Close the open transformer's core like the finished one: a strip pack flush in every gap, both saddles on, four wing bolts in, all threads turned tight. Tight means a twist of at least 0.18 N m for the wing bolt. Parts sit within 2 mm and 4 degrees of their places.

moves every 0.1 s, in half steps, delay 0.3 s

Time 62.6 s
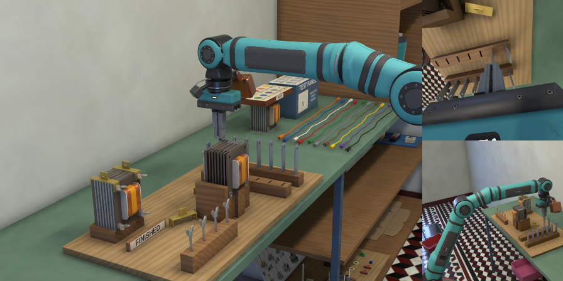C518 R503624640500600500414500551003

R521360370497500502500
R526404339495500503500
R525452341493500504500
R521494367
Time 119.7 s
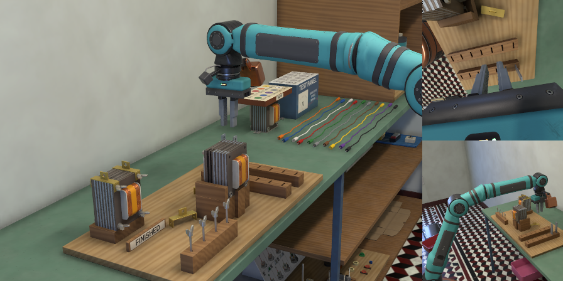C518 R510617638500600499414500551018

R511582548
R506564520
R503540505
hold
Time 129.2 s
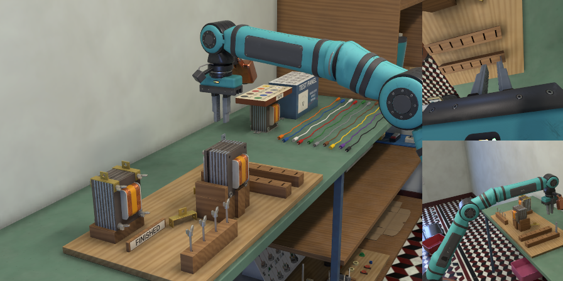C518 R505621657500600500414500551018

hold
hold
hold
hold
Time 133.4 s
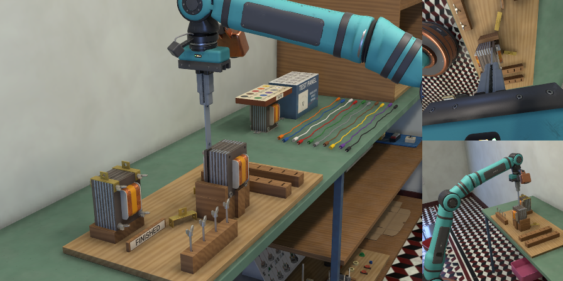C518 R495589585502600504414500551003

hold
R504498502
R505498504
hold
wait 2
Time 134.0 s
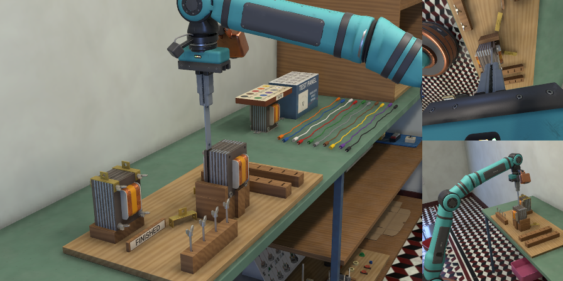C518 R495589585502600504414500551003

R503496501
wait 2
R503506501
R503516501
R503528501
R504538502
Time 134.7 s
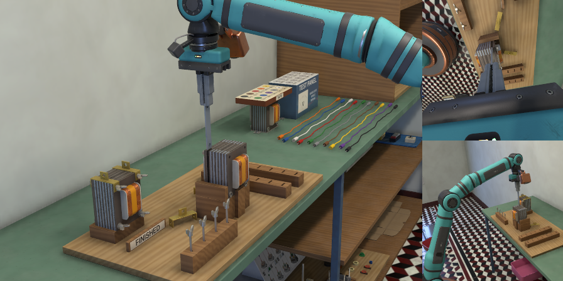C518 R495589585502600504414500551003

R505550504
R507562507
R507570507
R506574505
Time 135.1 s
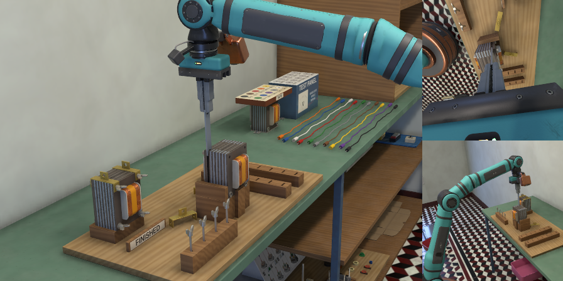C518 R495594585502600504414500551003

R505574504498500501500
R504572502
R505564504495500503500
R505554504493500504500
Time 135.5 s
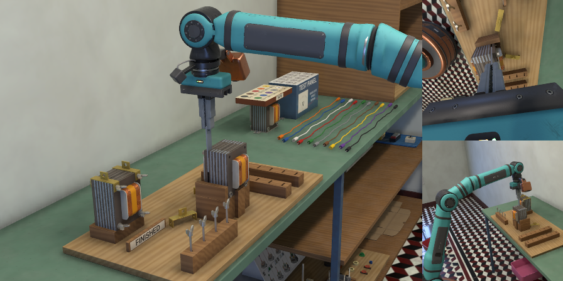C518 R496605586502600504414500551003

R505534504
hold
R504504502
hold
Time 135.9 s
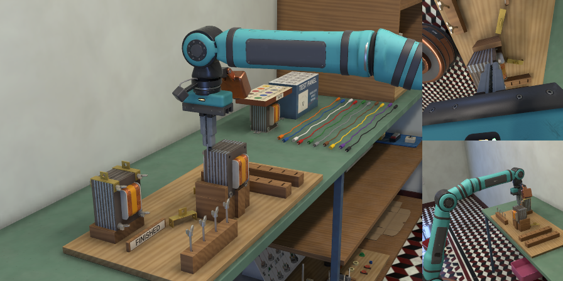C518 R496615587501600502414500551003

hold
R504498502500500500515
hold
hold
hold
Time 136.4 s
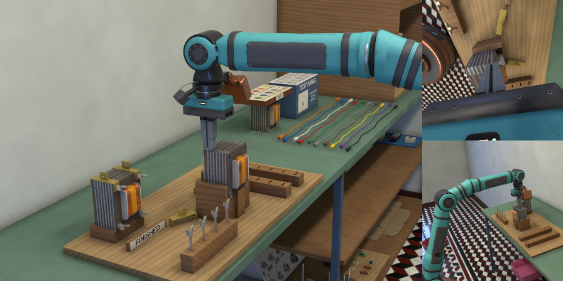C518 R496617587500600501414500551003

R502492499500498500500
R502474503497492499500
R500460514495480496500
R491478554490456492500
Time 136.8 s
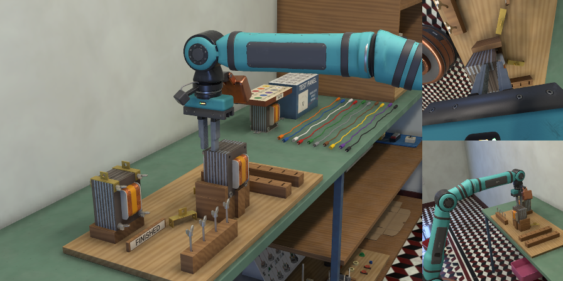C518 R496617587500600501414500551018

R481508600482430488500
R471542636473406489500
R470564651466392489495
R474590636461386495500
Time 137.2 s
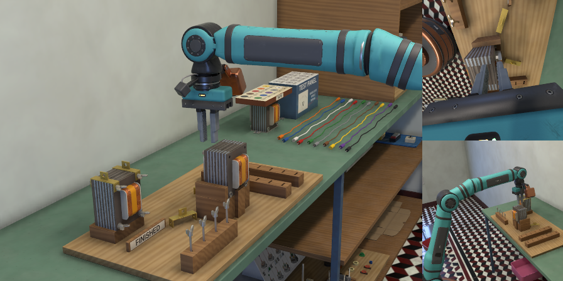C518 R496613591503600498408503540018

R481616607458388499500
R490630567461402503500
R498630533465418505500
R504612507475444505500
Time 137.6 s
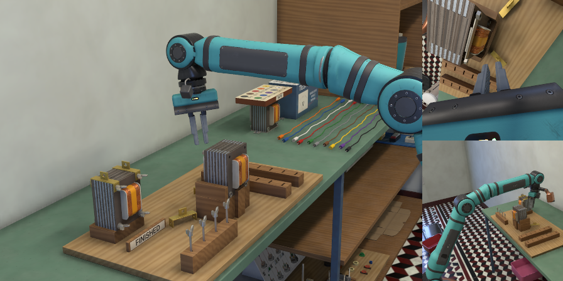C518 R490626614514597483404510476013

R508588497483466504500
R507554496492484503500
R505528497
hold
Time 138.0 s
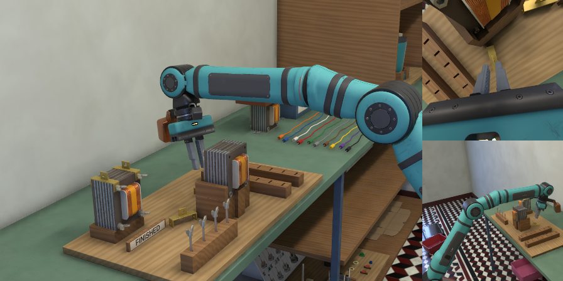C518 R490643618520594474418502443013

hold
hold
hold
hold
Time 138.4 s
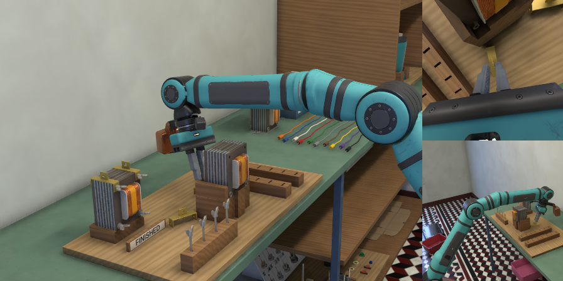C518 R490648617521594473421500439013

hold
hold
R500496500
hold
hold
R502498499
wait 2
R505508497
R507518493
R508526490
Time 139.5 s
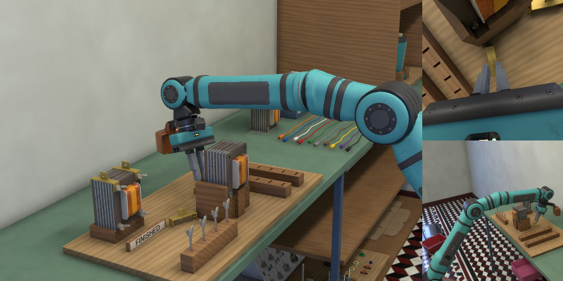C518 R490648617521594473420500439013

R508528490
R507520493
hold
hold
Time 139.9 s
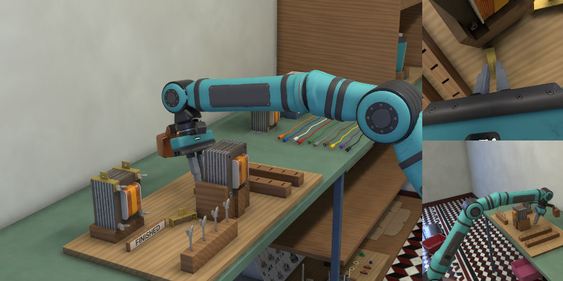C518 R491651617521594473420500439013

hold
hold
R502496499500498500487
hold
hold
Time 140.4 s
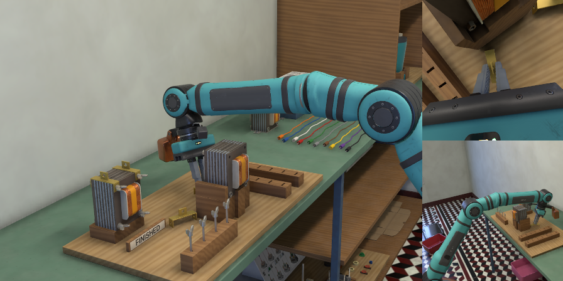C518 R491653616521594473420500439013

hold
R501486502
R498468504
R495434506501498502500
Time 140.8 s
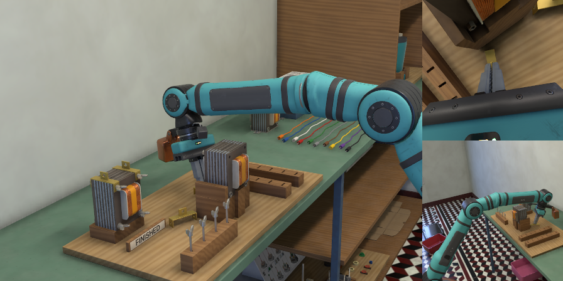C518 R491653616521594473421500439002

R493396504502494503500
R496362505506486508500
R496340505511478517500
R499328503516472523500
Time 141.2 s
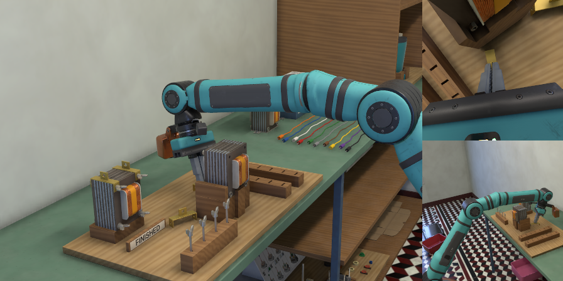C518 R491650616521594473421500439002

R501324502518470526500
R523334484517468522500
R554360458512468511500
R588398430505468497500
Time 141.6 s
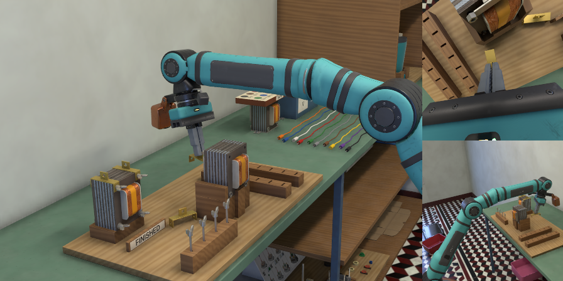C518 R490625617515597481429497430002

R612436409498472487500
R612474412493478483500
R591502428492486484500
R562524453
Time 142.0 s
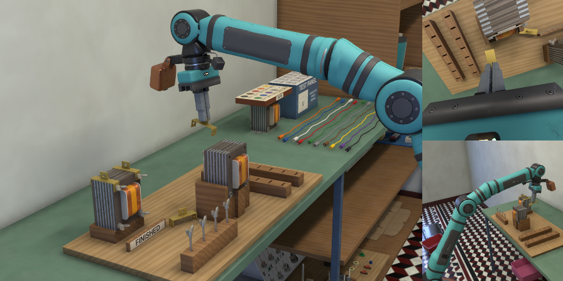C518 R495605613511599489440498420002

R534536475496496493500
R517534489
R507524496499500498500
R503510498
